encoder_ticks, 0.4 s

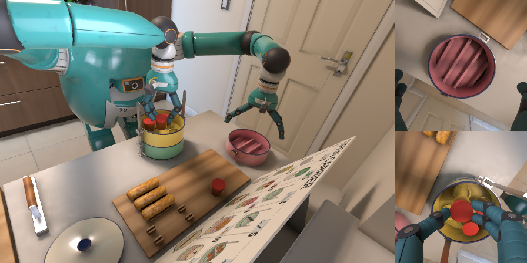R joints 138 52 -83 114 -67 84 56, 403 -25 945, 0 1 -100, -83 -56 -1, 32, tips 0 -25 145, 12 24 147, -12 23 147. L joints 119 70 -77 89 -79 92 -102, 571 237 904, 1 0 -100, -85 -52 -1, 126, tips 0 94 132, 12 -93 134, -12 -92 135. Torso joints 357. Camera 862 -325 1283, -58 58 -57, 64 76 12
3623,2644,1103,3341,1287,3008,2681,32,0,-25,145,12,24,147,-12,23,147,3396,2848,1167,3065,1147,3094,882,126,0,94,132,12,-93,134,-12,-92,135,357

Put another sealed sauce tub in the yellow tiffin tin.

3583,2653,1081,3360,1240,2980,2682,17,0,-17,143,12,16,145,-12,18,145,3396,2848,1168,3065,1147,3094,882,126,0,93,133,12,-93,134,-12,-93,134,357
